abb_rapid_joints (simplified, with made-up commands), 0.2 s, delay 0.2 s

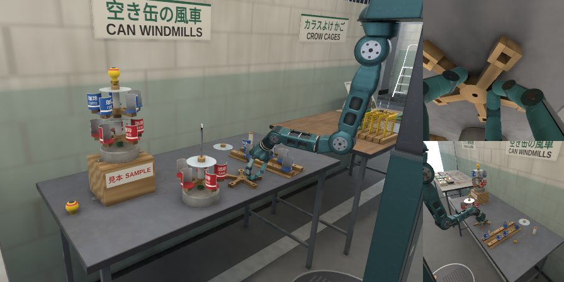R joints -12 2 90 -17 -51 -125, 484 96 29, 17 30 -94, -86 50 1, 24, tips 0 -46 153, 6 4 154, -7 4 154. Torso joints 716. Base. Camera -301 1183 643, 66 -68 -32, -71 -70 2
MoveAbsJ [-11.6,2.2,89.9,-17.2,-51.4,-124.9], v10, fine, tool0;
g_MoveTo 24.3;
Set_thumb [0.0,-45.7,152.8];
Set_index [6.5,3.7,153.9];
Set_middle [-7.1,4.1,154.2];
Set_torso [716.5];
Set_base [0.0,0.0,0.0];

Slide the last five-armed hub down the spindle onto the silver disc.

MoveAbsJ [-11.3,2.9,86.1,-17.8,-48.3,-124.0], v80, fine, tool0;
g_MoveTo 4.7;
Set_thumb [0.0,-36.7,152.8];
Set_index [3.3,2.2,152.5];
Set_middle [-3.9,2.5,152.8];
Set_base [0.3,0.0,0.0];
